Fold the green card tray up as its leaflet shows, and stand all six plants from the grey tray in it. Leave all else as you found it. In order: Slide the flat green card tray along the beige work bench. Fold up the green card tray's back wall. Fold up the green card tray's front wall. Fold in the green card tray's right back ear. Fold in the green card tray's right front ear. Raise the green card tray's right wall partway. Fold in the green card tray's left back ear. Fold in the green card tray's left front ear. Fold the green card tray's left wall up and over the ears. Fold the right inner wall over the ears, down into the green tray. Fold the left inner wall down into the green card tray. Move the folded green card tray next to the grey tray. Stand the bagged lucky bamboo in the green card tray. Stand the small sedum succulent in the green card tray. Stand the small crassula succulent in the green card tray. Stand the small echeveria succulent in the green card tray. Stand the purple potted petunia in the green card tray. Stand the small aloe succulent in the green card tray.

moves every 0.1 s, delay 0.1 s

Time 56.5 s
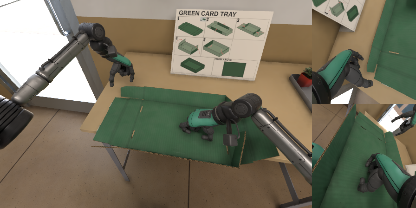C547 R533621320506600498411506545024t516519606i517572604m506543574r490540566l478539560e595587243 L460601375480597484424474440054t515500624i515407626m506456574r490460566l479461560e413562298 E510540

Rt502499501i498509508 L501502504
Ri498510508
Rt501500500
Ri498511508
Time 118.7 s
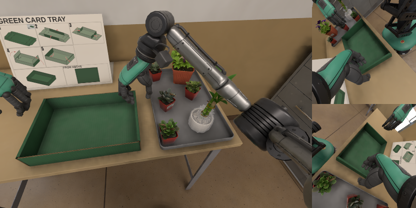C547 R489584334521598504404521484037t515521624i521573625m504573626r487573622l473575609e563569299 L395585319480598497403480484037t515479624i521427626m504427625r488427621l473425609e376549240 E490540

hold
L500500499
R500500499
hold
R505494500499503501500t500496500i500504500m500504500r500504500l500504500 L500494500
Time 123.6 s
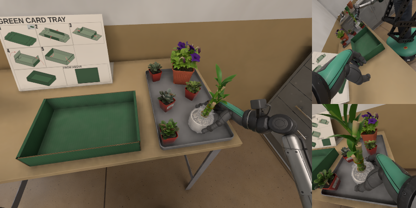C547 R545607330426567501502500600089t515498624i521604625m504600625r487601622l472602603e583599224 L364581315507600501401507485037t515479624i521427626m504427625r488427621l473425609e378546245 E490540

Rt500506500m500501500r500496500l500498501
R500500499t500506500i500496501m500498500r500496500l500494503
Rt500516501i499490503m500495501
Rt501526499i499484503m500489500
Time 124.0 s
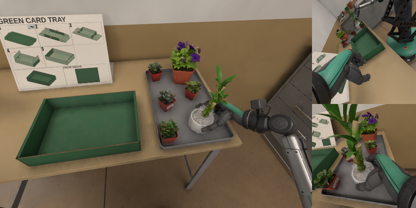C547 R544607330426567501502500600084t515502624i521603625m504599625r487596622l472598605e583599224 L364581315507600501401507485037t515479624i521427626m504427625r488427621l473425609e378546245 E490540

Rt501530498i499484503m500488500
R500498500
R500496500499500500500t502530497
R500487500i499487502
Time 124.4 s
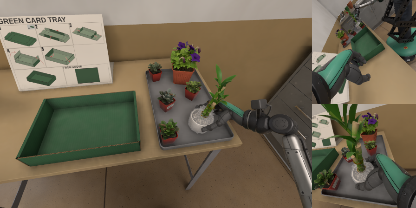C547 R545606330426567502502499600079t514503625i522599626m504596625r487595622l472595607e583599224 L364581315507600501401507485037t515479624i521427626m504427625r488427621l473425609e378546245 E490540

R500477500t503531497m501491500e503500508
R501468500e505499512
R501463500e508498514
R500474499
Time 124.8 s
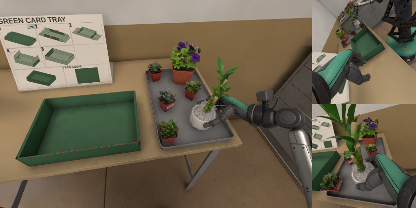C547 R545598330426567501502500600079t514503625i522599626m503596625r487594622l472595607e585599227 L364581315507600501401507485037t515479624i521427626m504427625r488427621l473425609e378546245 E490540

R500490500
hold
hold
R478486503
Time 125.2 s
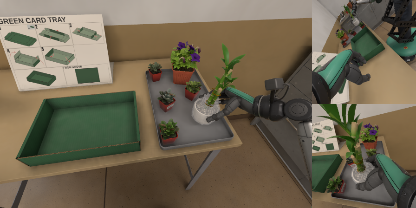C547 R545592330426567501502500600079t514503625i522599626m503596626r487594622l472595607e586598229 L364581315507600501401507485037t515479624i521427626m504427625r488427621l473425609e378546245 E490540

R456473506
R445468507500499500500t505531497i498488502
R445471506e488503541
R444477504e482504539
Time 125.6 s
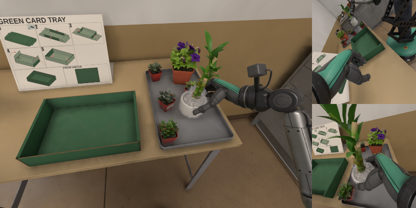C547 R530583332426567500501501600079t514503625i522599626m503596626r487594622l472595607e586599239 L364581315507600501401507485037t515479624i521427626m504427625r488427621l473425609e378546245 E490540

R442483502e477503535
R440490499501499500500e473503529
R438494498t501531497
R438499497
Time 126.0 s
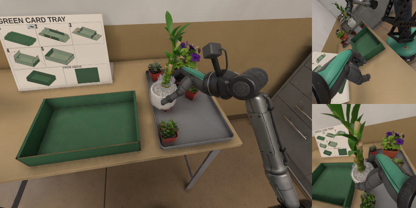C547 R505576334426567500500500600079t516503625i521599626m503596626r487594622l472595607e576600254 L364581315507600501401507485037t515479624i521427626m504427625r488427621l473425609e378546245 E490540

R440502498
R442505498e471499517
R443507498e484493523
R445510498e487490525
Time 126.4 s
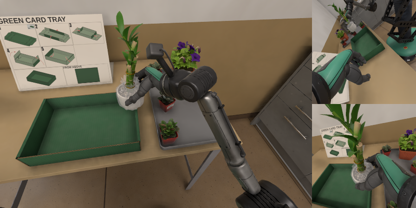C547 R483577334426567500500500600079t515503625i521599626m503596626r487594622l472595607e563600263 L364581315507600501401507485037t515479624i521427626m504427625r488427621l473425609e378546245 E490540

R446511499e485488527
R445511498e483484530
R445510498e481480532
R445510499500500500500e477478529
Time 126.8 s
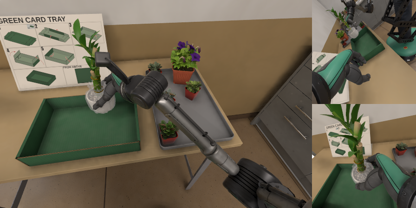C547 R456582333426567500500500600079t515503625i521599626m503596626r487594622l472595607e557595275 L364581314507600501401507485037t515479624i521427626m504427625r488427621l473425609e378546245 E490540

R445511499e467483518
R445510499e458489507
R445510498e458487506
R446512498e463478513
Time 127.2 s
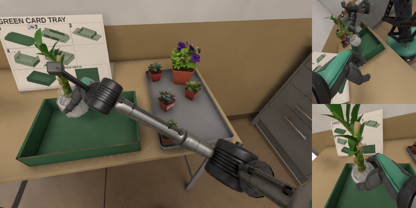C547 R432587333426567500500500600079t515503625i521599626m503596626r487594622l472595607e543588283 L364581315507600501401507485037t515479624i521427626m504427625r488427621l473425609e378546245 E490540

R451514498e468472516
R468519499e481477513
R484524500e493484510
R495529500e501490508
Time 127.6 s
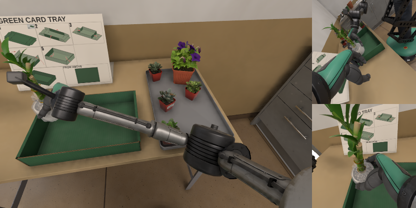C547 R413593333426567500500500600079t515503625i521599626m503596626r487594622l472595607e531578289 L364581314507600501401507485037t515479624i521427626m504427625r488427621l473425609e378546245 E490540

R500531500e503493507
R501524500e502495505
R501516500t500524499i499493502m502493500e501497503
R501507499t500508500i500497501m501498500
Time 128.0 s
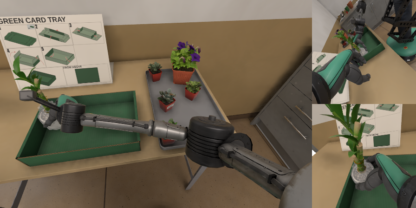C547 R411605333426567500500500600079t515503625i521599626m503596626r487594622l472595607e531575292 L364581315507600501401507485037t515479624i521427626m504427625r488427621l473425609e378546245 E490540

Rt500499500i500501500m500501500r500501500
Ri499501499m499501500r500502500l500501499
Rt500498500i499502499m499501500r500503500l500502499
Rt500498500i499503499m500502500r500503500l500503499
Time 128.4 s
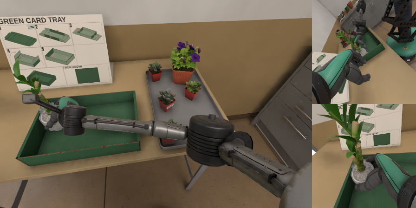C547 R411607333425567500500499600083t515501624i522600626m503598625r487595622l472595607e531574292 L364581315507600501401507485037t515479624i521427626m504427625r488427621l473425609e378546245 E490540

Rt500494500i499508497m500506500r500506500l500507497
Rt500490499i499512494r500506500l499507496
Ri499513493m501503500r500505500
Ri499513493
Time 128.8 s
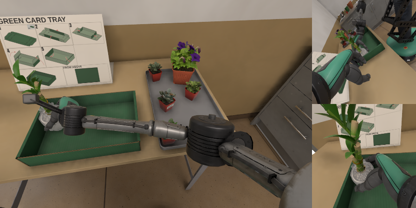C547 R411607333426567500500500600094t515494624i521604625m503603626r487601622l472600605e531574292 L364581315507600501401507485037t515479624i521427626m504427625r488427621l473425609e378546245 E490540

Rt500499500i500504497
Ri500497502
Ri501493504
Ri500493504
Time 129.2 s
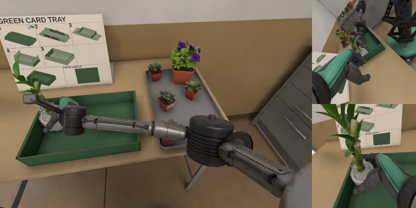C547 R411607333426567500500500600096t515490624i521614620m504603626r487604622l472599605e531574292 L364581315507600501401507485037t515479624i521427626m504427625r488427621l473425609e378546245 E490540

R500500500i500494503
R502498500i500495502
R512489500e513491512
R523479501i500498501e525486518
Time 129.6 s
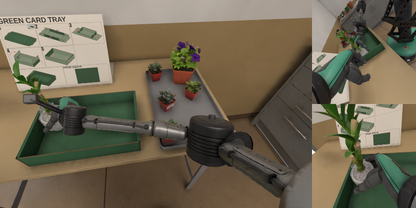C547 R412607333426567500500500600096t515490624i521606624m504603626r487604622l472599605e531574292 L364581315507600501401507485037t515479624i521427626m504427625r488427621l473425609e378546245 E490540

R528474501e529488516
R530474500t500501500e529491512
R533476502499504498500i500499500e528492510
R539477504498509495500t500502500i500499500m500498499r500499499l500502499
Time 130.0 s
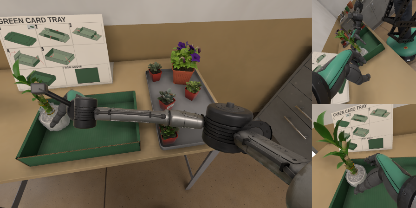C547 R422598333425567500500500600096t515490624i521603625m504603626r487604622l472599605e543570298 L364581315507600501401507485037t515479624i521427626m504427625r488427621l473425609e378546245 E490540

R547479507496516491500m500498500
R554481510495522488500t500502501m500498500l500501500e516489507
R557482511495525486500i500505498r500498500e511486507
R557483512495525486500t500503501i500504499m500498500r500497500l500499501e508487506
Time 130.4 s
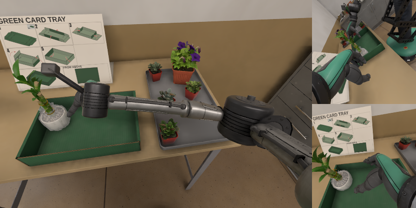C547 R439590335433573510518503598092t515492624i521598627m504601625r487602621l473600605e552566301 L364581315507600501401507485037t515479624i521427626m504427625r488427621l473425609e378546245 E490540

R557483513495526486500i500502499m500498500e506487506
R558485513495525486500t500503500m500497500r500497500l500498501e507488506
R559487514496517490500i500498499e522491503
R560490515498509495500t500502500i501500500r500497500l499499500e539494499
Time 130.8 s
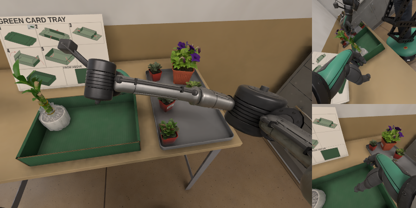C547 R467583341458587526556503583089t515495625i521599626m504599625r487599621l473598606e556561304 L364581315507600501401507485037t515479624i521427626m504427625r488427621l473425609e378546245 E490540

R561491516499505497500t500512501i500495501m500496500e548494494
R562492516499504497500t500502500i500497500m500497500r500498500l500499500e549494491
R561493516499504497500t500503500m500499500e549493487
R559495515499504498500t500496499i500502499m500499500r500498500e547492484
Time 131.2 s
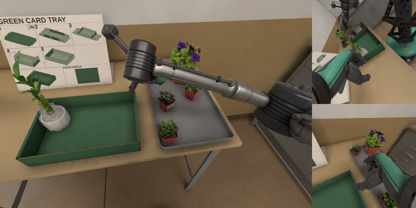C547 R493579348465589528564501576077t515503626i521595626m504595625r487597621l473594608e574559301 L364581315507600501401507485037t515479624i521427626m504427625r488427621l473425609e377546245 E490540

R557497516499503498500i500502500l499503499e545491481
R555503516t500504500i500498500m500497500e542492478
R551508515500501499500t500500499i500498500m500499500e538493476
R547511515500501500500t500503500m500499500e534493475
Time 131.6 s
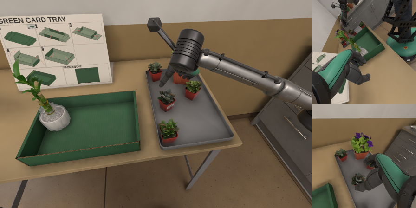C547 R518579354469591528567500574080t515500625i521596626m504594625r487595621l473594607e594555293 L364581314507600501401507485037t515479624i521427626m504427625r488427621l473425609e378546245 E490540

R545514515t500497500m500501500e530493475
R545515515t500498500e527492475
R545516515e524491476
R542514514
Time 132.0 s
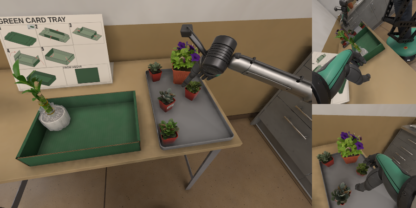C547 R535583360469591528568500573078t515501625i521595626m504594625r487595621l472596607e607552282 L364581315507600501401507485037t515479624i521427626m504427625r488427621l473425609e378546245 E490540

R527508509
R510503503
hold
hold
